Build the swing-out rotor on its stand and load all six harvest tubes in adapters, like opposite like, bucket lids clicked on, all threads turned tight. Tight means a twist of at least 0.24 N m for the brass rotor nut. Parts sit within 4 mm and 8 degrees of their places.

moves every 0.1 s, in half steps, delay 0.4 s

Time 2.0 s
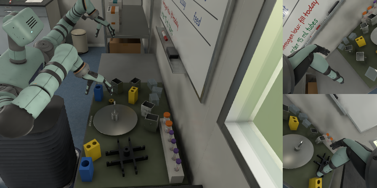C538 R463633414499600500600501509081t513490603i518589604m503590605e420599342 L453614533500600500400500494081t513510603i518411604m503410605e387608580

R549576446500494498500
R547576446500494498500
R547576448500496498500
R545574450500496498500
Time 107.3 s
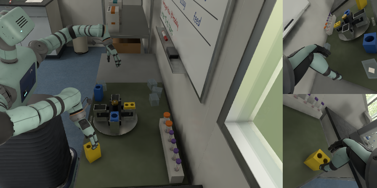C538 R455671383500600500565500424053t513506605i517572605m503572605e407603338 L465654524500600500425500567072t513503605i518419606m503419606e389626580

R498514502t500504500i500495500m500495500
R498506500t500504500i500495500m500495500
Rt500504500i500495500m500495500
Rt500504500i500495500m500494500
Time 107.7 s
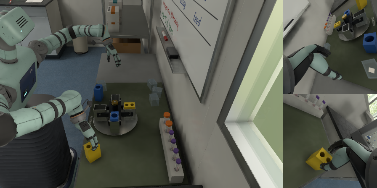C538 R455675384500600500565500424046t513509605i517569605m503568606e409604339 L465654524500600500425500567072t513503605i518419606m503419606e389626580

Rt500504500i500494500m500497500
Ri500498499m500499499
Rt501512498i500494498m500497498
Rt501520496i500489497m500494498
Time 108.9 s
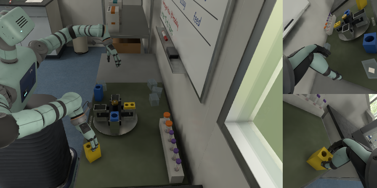C538 R455677384500600501565500424033t513515605i518561605m504561605e410605339 L465654524500600500425500567072t513503605i518419606m503419606e388626580

R497454526500510500500 L482500476500518500500
R499442552500518500500 L475506467500528500500
R498438578500524500500 L472514459500534500500
R499440590500528500500 L470518457500534500500
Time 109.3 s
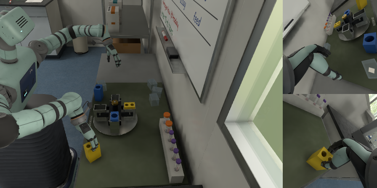C538 R455677384500600501564500423033t513515605i518561605m504561605e410605339 L464654524500600500426500567072t513503605i518419606m503419606e389626580

R501442595500530500500 L470520457500536500500
R499446596500530500500 L468520455500536500500
R497448596500528500500 L468520455500536500500
R499450596500528500500 L468520455498536502500
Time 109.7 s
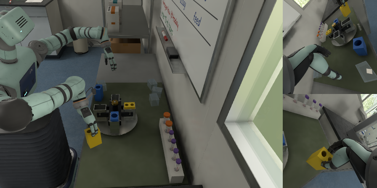C538 R455665397501600501552500415033t513515605i518561605m504561605e416599348 L459656516501600501442500582072t513503605i518419606m503419606e390629579

R499454596502528500500 L470522455500536502500
R499464594502526498500t503521495 L470522455500536500500
R500476586502524498500 L470522455500536500500
R498496560502518500500 L472522457500534500500
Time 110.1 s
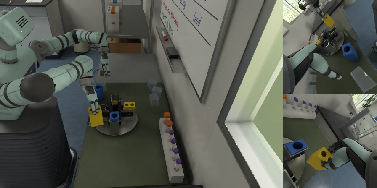C538 R455654419500600500531500405033t513515605i518561605m504561605e426592370 L453662506501600501467500594072t513503605i518419606m503419606e394633577

R499510532500512500500 L476520461500532500500
R499510512 L481514468500524500500
R498504502502502498500e501502510 L488510479500514500500
R496498500 L491506491500508500500
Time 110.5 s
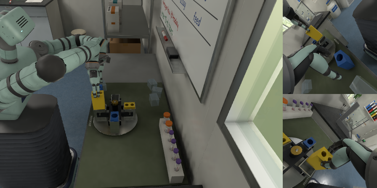C538 R455648439500600500512500401033t514515605i518561605m504561605e428588392 L447667497500600500494500600072t513503605i518419606m503419606e400639573

L494500497
hold
R498498496500500500500
hold
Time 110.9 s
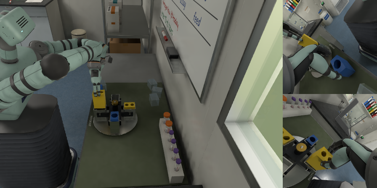C538 R455650442501600501508501400033t514515605i518561605m504561605e429590398 L444671491500600500510500600072t513503605i518419606m503419606e404643569

R498496498
hold
hold
Rt500521495 L496498496
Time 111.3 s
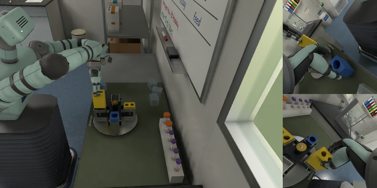C538 R455650442501600501508501400033t514515605i518561605m504561605e429590398 L444671491500600500510500599072t513503605i518419606m503419606e404643569

R496496496 L497498494
hold
hold
L498496498
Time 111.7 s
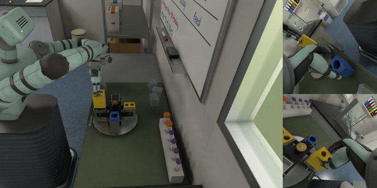C538 R455650442501600501508501400033t514515605i518561605m504561605e429590398 L444671491500600500510500599072t513503605i518419606m503419606e404643569

hold
hold
hold
R498498498502500502500 L498514500t500497500i500503500m500503500
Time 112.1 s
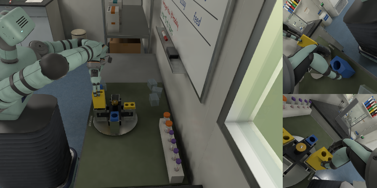C538 R455650442501600501508501400033t513515605i518561605m504561605e429590398 L444671491500600500510500599072t513503605i518419606m503419606e404643568

R498500496 L500528502t500496500i500504500m500504500
R500504496 L500524502t500496500m500504500
R498508498 L498516500t500496500i500504500m500505500
R498512498 Lt500496500i500504500m500505500
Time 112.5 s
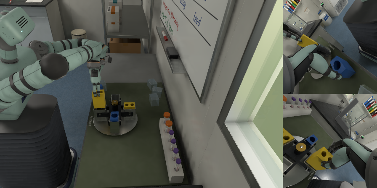C538 R455650442501600501508501400033t513515605i518561605m504561605e429590398 L444672491500600500510500599072t513503605i518419606m503419606e405643568

R498516498 L496500498t500496500i500504500m500505500
R496530498 Lt500496500i500504500m500505500
R496542498 Lt500496500i500504500m500505500
R498546498 Lt500501500i500504500m500499500
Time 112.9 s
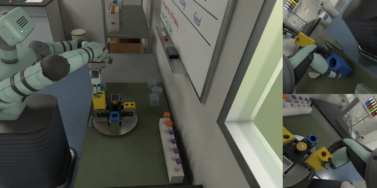C538 R455652442500600501508501400033t513515605i518561605m504561605e430591397 L444677491500600500510500599061t513498605i518424606m503425606e403647569

R498546500 Lt500497500i500501500m500501500
R498548500 Lt500488500i500506500m500504499
R498544498 Lt501479498i500511499m500507498
R498528498 Lt501479498i500512499m500507499
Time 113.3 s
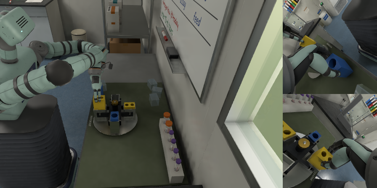C538 R455660442500600501508501400033t513515605i518561605m504561605e432596397 L444677491500600500510500599054t513495605i518428606m503428606e403647569

R496512498 Lt501479498i499514499m500509499
R496502498
Lt501479497
Rt502521495i499487497
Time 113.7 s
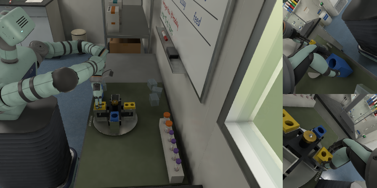C538 R455671442500600501508501400033t513515605i518561605m504561605e435603398 L444677491500600500510500599052t513493605i518429606m503429605e403647569

hold
hold
Rt501516496i499490498m500494498
R498494498t500506499i500497499m500498499
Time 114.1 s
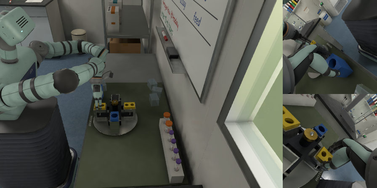C538 R455672442500600501508501400033t513515605i518561605m504561605e436605398 L444677491500600500510500599052t513493605i517430606m503429605e403647569

Rt500499500i500501500m500501500
R498492498t500499500m500501500 L498494498
R499478494500498500500t500498500i500502500m500502500 L498474498
R501464488500494500500t500498500i500502500m500502500 L498450496500498500500
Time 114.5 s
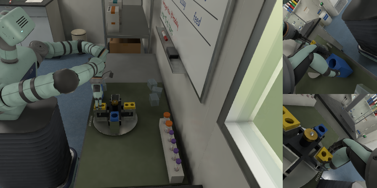C538 R455672442500600501508501400034t513515605i517561605m504561605e436605398 L444677491500600500510500599052t513493605i517430606m503429605e403647569

R511462467500482500500t500495500i500506500m500506500e491474465 L503428490500496500500
R524466442500472500500t500497500m500506500e488476443 L512416485500494500500
R529470428500466500500e484474434 L525414472500492500500
R531472425500464500500e479476426 L534420459500490500500
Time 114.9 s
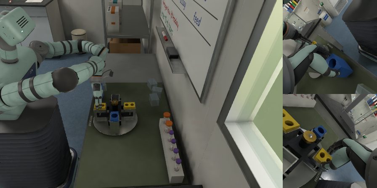C538 R456669441500600501509501400038t513512605i518563605m504563605e435603398 L444674491500600500510500599052t513493605i517430606m503429605e404646569

R534472423498462498500t499500500i500501500e476482421 L545434448500490500500
R532474423498462498500 L554450441500490500500
R531474425498462500500 L561466436500490498500
R531474425498464500500 L563482434500490498500
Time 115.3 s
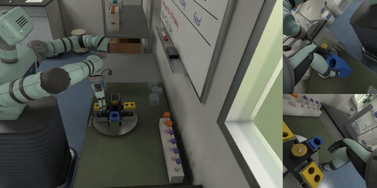C538 R461662429499600501531502405047t513509605i518568605m504569605e432597386 L448657487500600500505500600052t513493605i517430606m503429605e409636566

R529476428500466498500 L560494438500492498500
R529482434500468498500 L552502443500492498500
R521488450500476500500 L538508460
R511492467498484500500 L524510476498496496500
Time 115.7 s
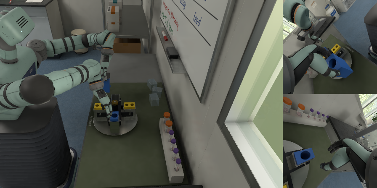C538 R470656410499600500559501420047t512509605i518569605m504569605e424592365 L463648472499600501497499600052t513493605i517430606m503429605e423629549

R505494486498492498500 L511504489t500479497i500513498
R500496498500496498500 L502500498
R498496500
hold
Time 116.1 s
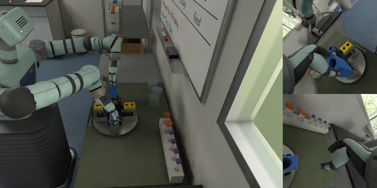C538 R475654399499600500573501432047t512509605i518569605m504569605e418593355 L472649463499600501493499600051t513493605i517430606m503429605e427628539

hold
hold
hold
hold
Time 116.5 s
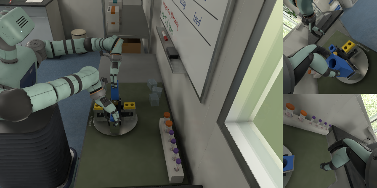C538 R476654398500600500575500434047t512509605i518569605m504569605e417594352 L473650462501600500492500600052t512494604i517430605m503429605e428629537

R498496504
L498496504
hold
hold
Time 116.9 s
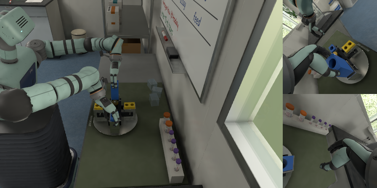C538 R476654398500600500575500434047t512509605i518569605m504569605e417594352 L473650462501600500492500600052t512494604i517430605m503429605e428629537

hold
L496500502500498498500
L496502504
L498506504500498498500
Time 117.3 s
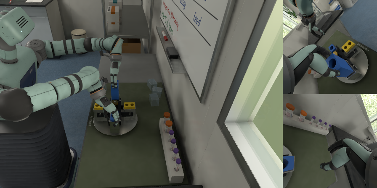C538 R476654398500600500575500434047t512509605i518569605m504569605e417594353 L473650463501600500492500600052t512494604i517430605m503429605e428629537

L498508502
L496510500
L496516500
L498530500
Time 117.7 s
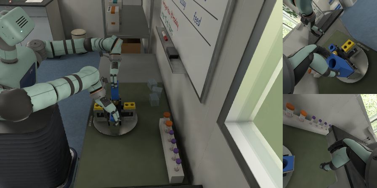C538 R476654398500600500575500434047t512509605i518569605m504569605e417594353 L473651463502600500491500600052t512494604i517430605m503429605e428630538

L498542502
L498546502
L498548502
L496546500
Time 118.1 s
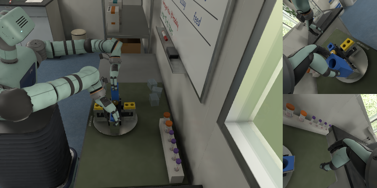C538 R476654398500600500575500434047t512509605i518569605m504569605e417594353 L473655463502600500491500600052t512494604i517430605m503429605e427632539

L496544500
L498530500
L498512502
hold
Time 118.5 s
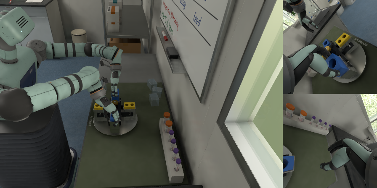C538 R476654399500600500575500434047t512509605i518569605m504569605e417594353 L473667463502600500491500600052t512494604i517430605m503429605e426640540

hold
hold
Lt500489500i500506500m500504500
Lt499500500i500501500m500501500
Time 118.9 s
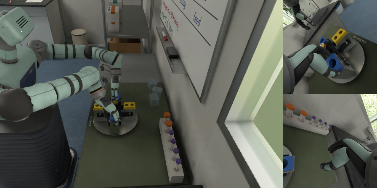C538 R476654398500600500575500434047t512509605i518569605m504569605e417594353 L473672463502600500491500600052t512494604i517430605m503429605e426643540

Lt500501500i500499500m500499500
L498492500t500501500i500498500m500498500
L498478502500498500500t500501500i500498500m500498500
L495466508500494500500t500502500i500497500m500497500
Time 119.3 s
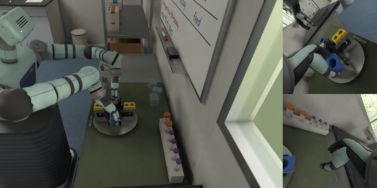C538 R476654398500600500575500434047t512509605i518569605m504569605e417594353 L473672463502600500491500600053t512494605i517429605m503429606e426643540

L493468525500484500500t500504500i500494500m500495500
L492472541500474500500t501503500i500495500
L493474554500468500500
L490476559500466502500
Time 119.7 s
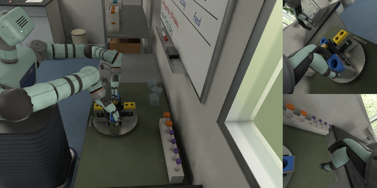C538 R476654398500600500575500434047t512509605i518569605m504569605e417594353 L473669463502600500490500599057t512496604i518427605m503427606e426642540

L490478559500464502500
L492478560500464500500
L492478560500464500500
L492480560500464500500
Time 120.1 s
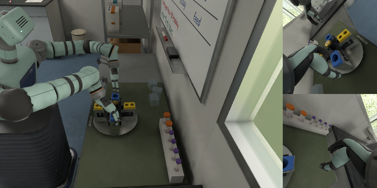C538 R476654399500600500575500434047t512509605i518569605m504569605e417594353 L472664473502600501470500595065t513499604i518422605m503422606e422638548

L492480560500464500500
L490480559498466502500
L490482559500466502500
L492484560500464500500
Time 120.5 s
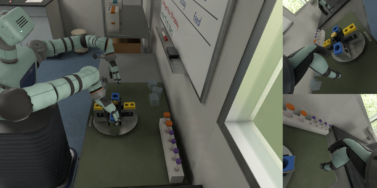C538 R476654399500600500575500434047t512509605i518569605m504569605e417594353 L470659488501600501442500581065t513499604i518422605m503422606e412632562

L492482560500464500500
L490484559500466500500
L492486560500464500500
L492486560500464500500
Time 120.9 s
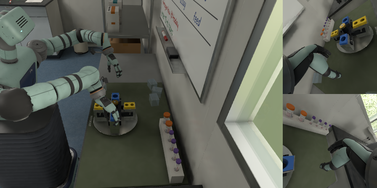C538 R476654399500600500575500434047t512509605i518569605m504569605e417594353 L468656499501600500424500565065t513499604i518422605m503422606e406628569

R498498500 L490490557500466500500
L491494551500470502500
L495500536500478502500
L496504520502486500500
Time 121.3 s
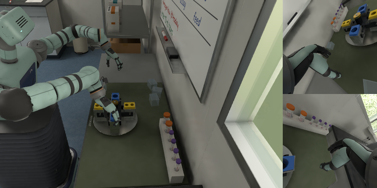C538 R476654399500600500575500434047t512509605i518569605m504569605e417594353 L467653514501600500408501539065t513499604i518422605m503422606e394622576

L497504510502492500500
hold
hold
L498496500
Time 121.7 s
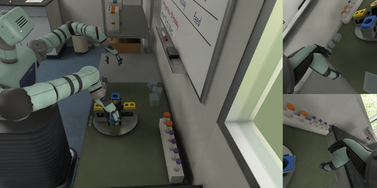C538 R476654399500600500575500434047t512509605i518569605m504569605e417594353 L466653522500600499403500523065t513499604i518422605m503422606e389620578

hold
hold
hold
hold
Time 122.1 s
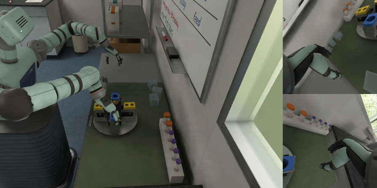C538 R476654399500600500575500434047t512509605i518569605m504569605e417594353 L465654523500600500402500521065t513499604i518422605m503422606e389619579

L498496496
hold
hold
hold
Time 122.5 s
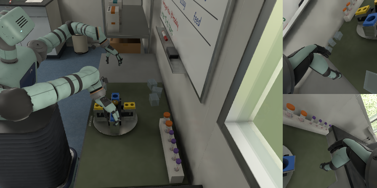C538 R476654399500600500575500434047t512509605i518569605m504569605e417594353 L466654523500600500402500521065t513499604i518422605m503422606e389619579

B502497500
B509489500
B519477500
B528467499
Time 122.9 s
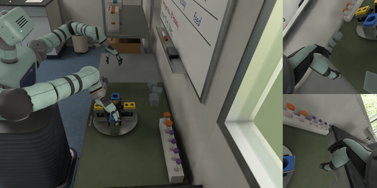C538 R476654399500600500575500434047t512509605i518569605m504569605e417594353 L466654523500600500402500521065t513499604i518422605m503422606e389619579

B533460499
B535458499
B534459499
B530465499
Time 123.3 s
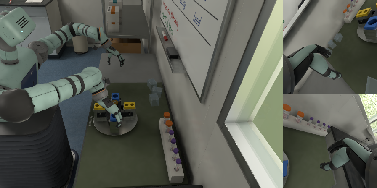C538 R481653393501600500575499434047t512509605i518569605m504569605e421594348 L471653518500600499402500521065t513499604i518422605m503422606e394620574

B522474500
B513485500
hold
hold
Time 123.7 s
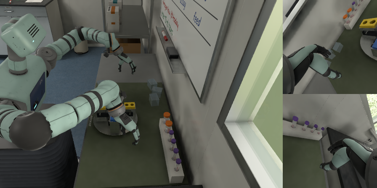C538 R498654374500600501575500433047t512509605i518569605m504569605e437594331 L489654498500600501402499521065t513499604i518422605m503422606e410619557

hold
hold
hold
hold
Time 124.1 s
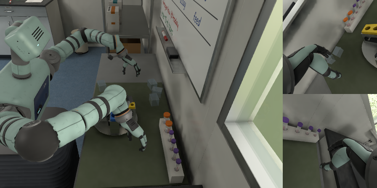C538 R502654369500600500575500433047t512509605i518569605m504569605e443594323 L493654494500600500402500521065t513499604i518422605m503422606e416619550

hold
hold
L512496479t500498500i500502500m501502500
L530496455t500495500i500505500m501505500
